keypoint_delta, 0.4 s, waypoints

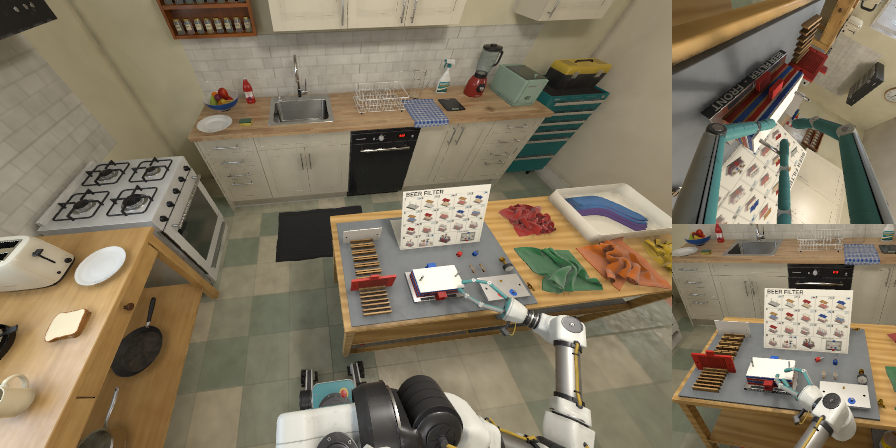R 500 872 342, -77 23 60, -18 -97 15, 29, tips 0 -22 199, 18 10 199, -18 11 199. Base. Camera 997, -1 79 61, 100 1 0

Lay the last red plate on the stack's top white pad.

R476412505505530473509565490t500505499i495497499m506496498
